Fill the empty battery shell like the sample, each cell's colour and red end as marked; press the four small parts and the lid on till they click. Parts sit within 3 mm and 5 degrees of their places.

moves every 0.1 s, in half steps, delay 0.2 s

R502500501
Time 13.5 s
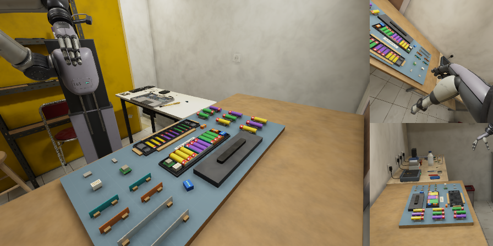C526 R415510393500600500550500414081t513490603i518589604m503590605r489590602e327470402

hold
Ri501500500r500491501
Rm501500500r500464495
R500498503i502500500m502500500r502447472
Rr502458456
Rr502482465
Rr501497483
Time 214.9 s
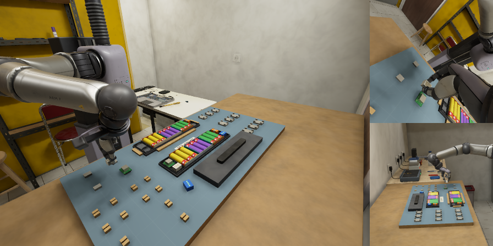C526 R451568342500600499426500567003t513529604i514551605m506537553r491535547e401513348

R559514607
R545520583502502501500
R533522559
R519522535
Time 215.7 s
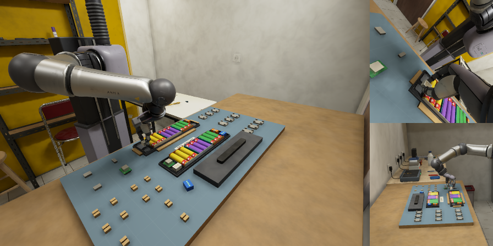C526 R466572367499600500427499568003t513529604i514551605m506537553r491535547e415512350

hold
hold
R500500500500504497500
R502502497501506496500
R502506497502508497500
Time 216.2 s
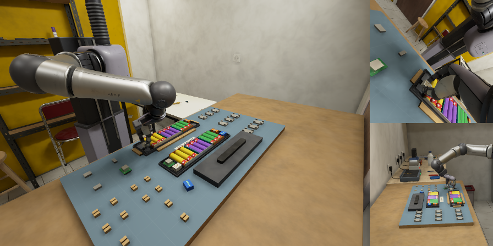C526 R466573367499600500427499568003t513529604i514551605m506537553r491535547e415513350

R503510500502506497500
R502514501t502510497r500501500
R500514503
R500514503e503512500
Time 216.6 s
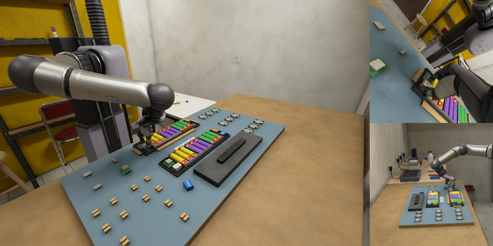C526 R466574367501600501429500571003t513529604i514551605m506537553r491535547e414513350

R500510503e503512500
R500506503
R499502502
hold
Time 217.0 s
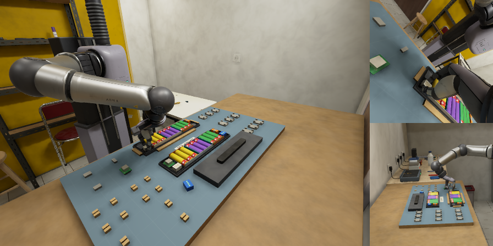C526 R467577367502600501430500571003t513529604i514551605m506537553r491536547e414514350

hold
Rt501505499i501495499
Rt501500500i500499500
Rt500498500i500501500
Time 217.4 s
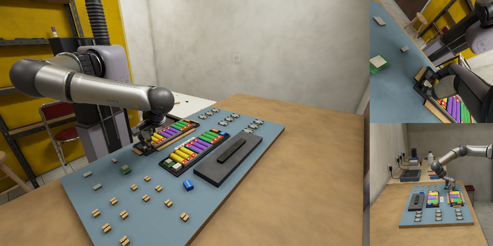C526 R467577367502600501430500571003t513529604i514552605m506537553r491536547e414515350

Rt500497500i500502500
Rt500497500i500502500
hold
Rt500497500
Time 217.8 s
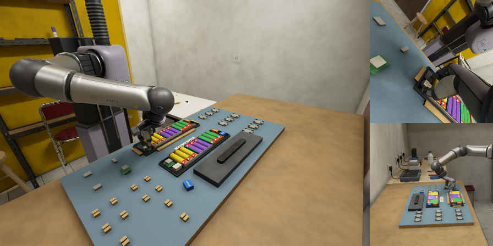C526 R466577367502600501430500571006t513528604i514554606m506537553r491536547e414515350

Rt500496500
R502496501
R502488501t500496501
R500482503t500496501
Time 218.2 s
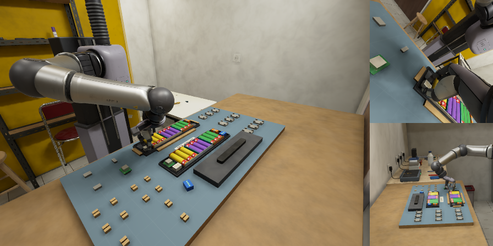C526 R466577367502600501430500571007t513527603i514555606m506537553r491536547e414515350

R499478504
R493480509499500502500m500499504r500499503
R485486519m500499506r501498505
R482494524498500503500t499500500i499500500m500499506r501498506
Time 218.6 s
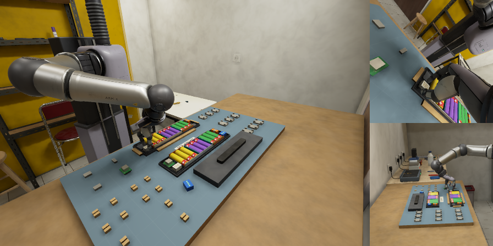C526 R467574367502600501430500571011t513523604i514555606m506537553r491536547e414514350

R483502525m500500505
R488508519m499501503r500500503
R493516512m499500502r500500502
R496520505m500500501
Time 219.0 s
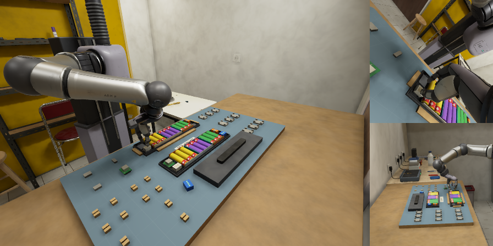C526 R464574370500600500430500571010t513523604i513555606m506536560r492534553e412513350

R498520503m500500501
R499524502
R499526502
hold
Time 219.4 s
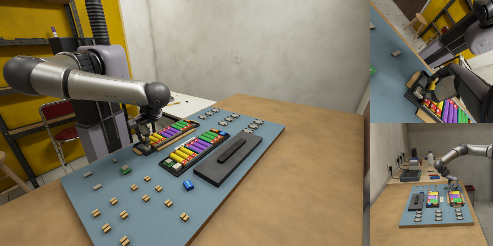C526 R464575371501600499430501571011t513522604i513555606m505536562r492534555e411514350

Rt500501501
Rt500502501
Rt499502501
hold
hold
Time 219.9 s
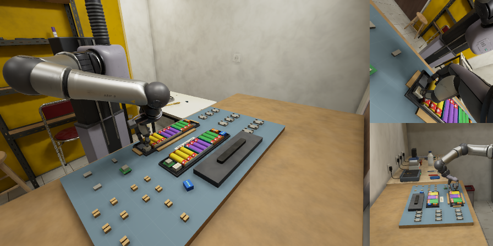C526 R464575371502600498430503571011t513522604i513555606m505536562r492534555e411514350

R499506502
R499492502t499499501i500503500
R499482502
R498474499t499498500
R496466489502498501500
R491466473t500499499
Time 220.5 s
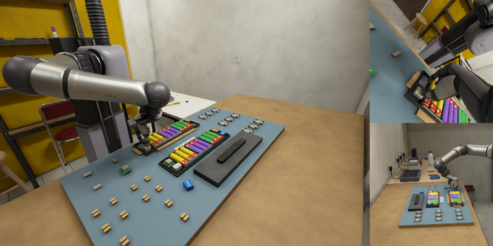C526 R463575371501600499430501571012t512522605i513556606m505536562r492534555e411513350

R484472439499496502500
R474480406499494502500e474504495
R470492383499492502500
R466506377500492500500
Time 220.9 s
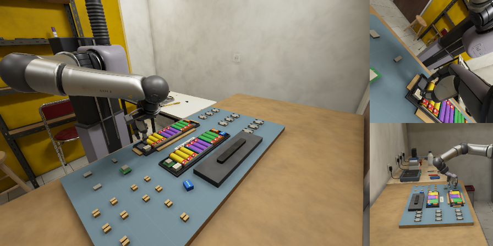C526 R462569367500600500429500570014t512521605i513558606m505536562r492534555e410512349

R471514397500494500500
R479520426
R487514457499496502500
hold
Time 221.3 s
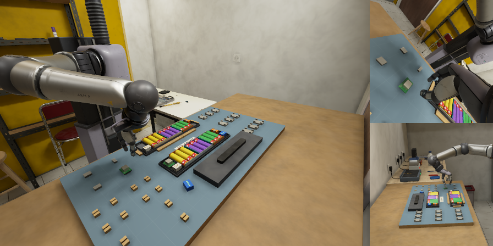C526 R457569349500600500426500567014t512521604i513558606m505536562r492534555e406513349

hold
R499500502
hold
hold
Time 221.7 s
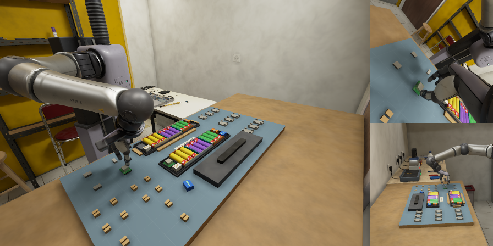C526 R456571343500600500425499566014t512521604i513558606m505536562r492534555e407513349

R499510502498502499500
R497518500498504499500
R497528500
R498528499
R500524500501502498500
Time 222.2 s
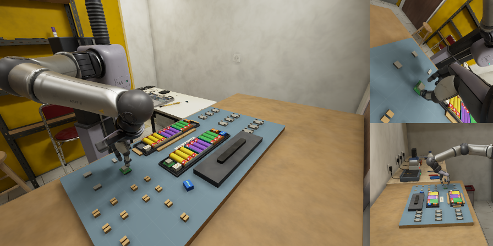C526 R456573343500600500426500567014t512521604i513558606m505536562r492534555e407514349

R500516503
R500508503
hold
hold
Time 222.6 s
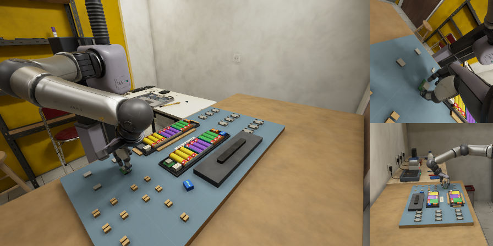C526 R456577343500600500426500568014t512521604i513558606m505536562r492534555e407515349

Rt501504500i500494500
Rt501505500
Rt500505500i500493500
Rt500504500i501493500
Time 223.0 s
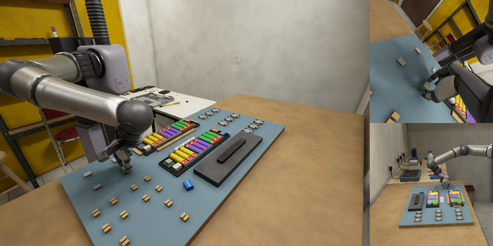C526 R456577343501600500427500568011t512522604i513555606m505536562r492534555e407515349

Rt500501500i501496499
Rt500504499i501494498
Rt501509497i501490496m500500498r500500498
Rt501508498i501492497m500500497
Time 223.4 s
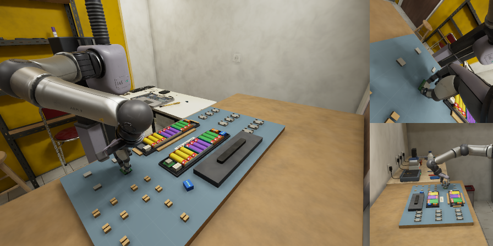C526 R456577343501600500427500568007t513525605i513551606m505536562r492534555e407515349

Rt501508498i501492498r500500498
Rt501509498i502491498m500500497r500500498
Rt501510497i502490497r500500498
Rt501512497i502489496m500500497r500500498
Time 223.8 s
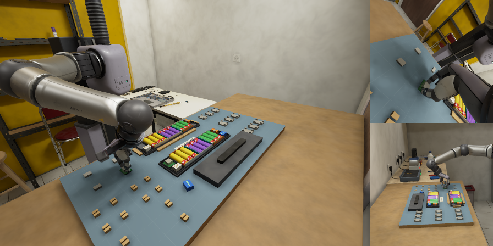C526 R456577343501600500427500568006t513525604i513549605m505537560r492534553e407515349

hold
Rm500500497r500500498
hold
R500498503t501513496m500500498r500500498
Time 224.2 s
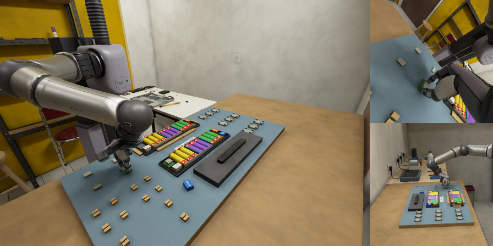C526 R456577343501600500427500568005t512525605i514548605m505537557r492534551e407515349

R500488503
R499476504m500501498r500501498
R501462516
R503454535
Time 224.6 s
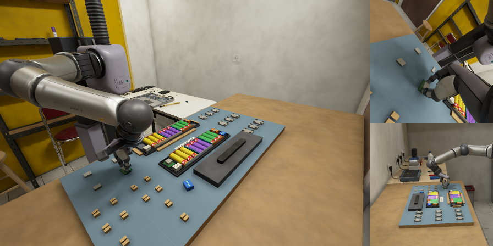C526 R456577343501600500427500568005t512525604i514549605m505537554r492534548e407515349

R509456573
R513464607t502512497r499501500
R517482632e504498501
R517498638e516502502
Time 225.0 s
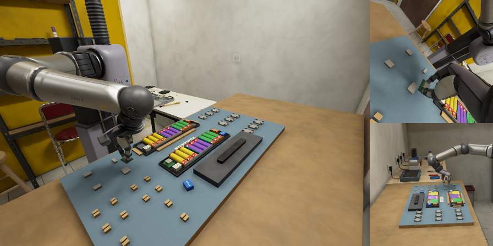C526 R457570349501600500427501568006t512525604i514549606m505538553r492535547e405513349

R513512617e519510502
R509518586e516506502
R505522552
R502520527
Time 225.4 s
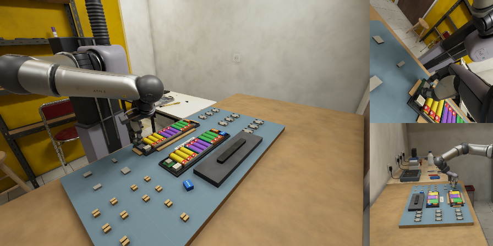C526 R459570369501600499426501568006t512525605i514549606m505538553r491536547e407512349

R501514511
hold
hold
hold
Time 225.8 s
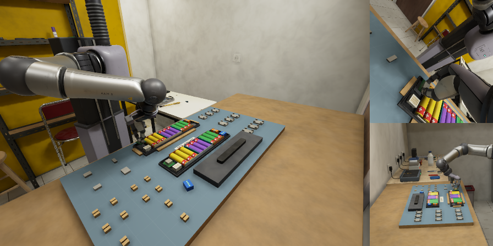C526 R460573373501600500427500568006t512525605i514549606m505538553r491536547e408513349

hold
R498500503499506502500
R496502505498510503500
R496506505
R498510503499506502500
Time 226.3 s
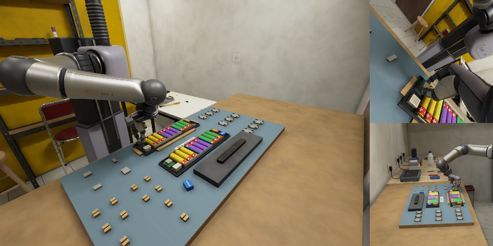C526 R460573373500600500427500569006t512525605i514549606m505538553r491536547e409513349

R499512502
R499514502
R500512503
R500510503t503512496
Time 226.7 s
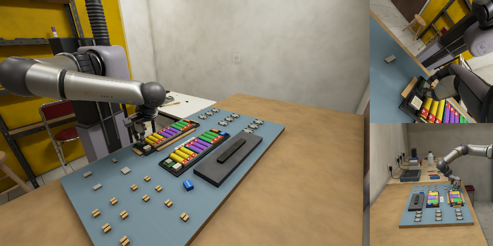C526 R459575373499600499430500571006t512525605i514549606m505538553r491536547e408514349

R500506503
hold
hold
hold
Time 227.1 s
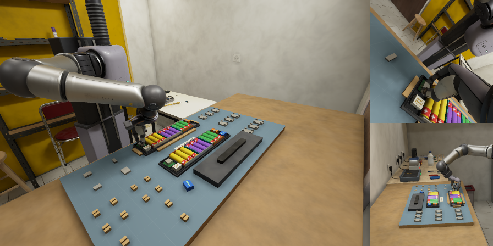C526 R459577373499600499430500571006t513525604i514549606m505538553r491536547e409514349

Rt501509498i500492497
Rt500503499i500497499
Rt500499500i500501500
Rt500498500i500502500
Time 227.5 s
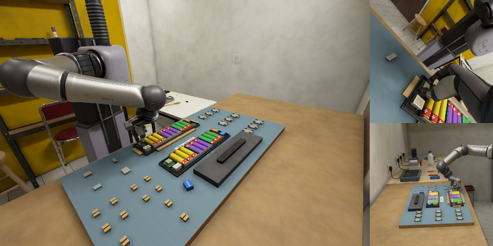C526 R459577373499600499430500571006t513525604i513549605m505538553r491536547e409514349

Rt500497500i500503500
Rt500497500i500503500
hold
Rt500501500
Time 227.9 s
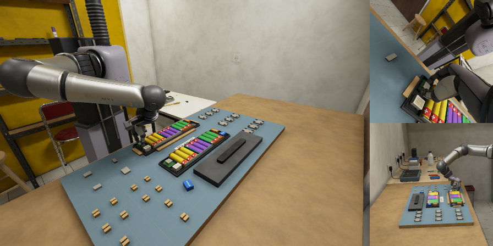C526 R459577373499600499430500571010t513522604i513551605m505538553r491536547e409514349

Ri500503500
R502492501
R503486500
R502480501i500502500m500499504r500499503
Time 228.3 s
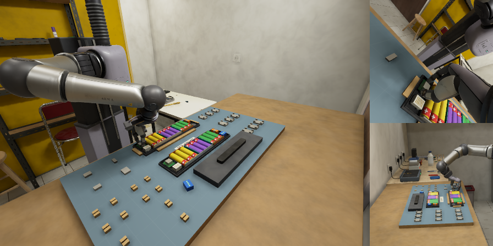C526 R459577373499600499430500571011t513522604i514553605m505538553r491536547e409514349

R499480504i499501500m500498506r500499504
R490486513m500499506r500499504
R484492521m500499503r500499505
R483498522501500498500m500500502
